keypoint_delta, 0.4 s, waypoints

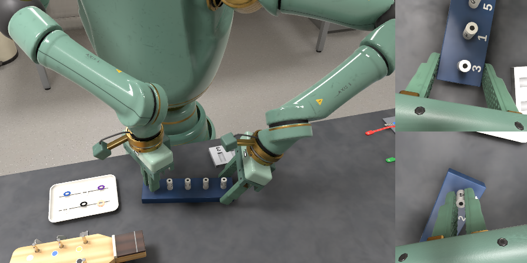R -96 623 507, 0 100 -1, -62 1 78, 11. L 60 643 511, -50 86 0, -1 -1 100, 54. Camera 663, 0 69 73, 100 0 0

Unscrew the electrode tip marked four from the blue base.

R500501500500499523498499477 L500499500500501490499501510
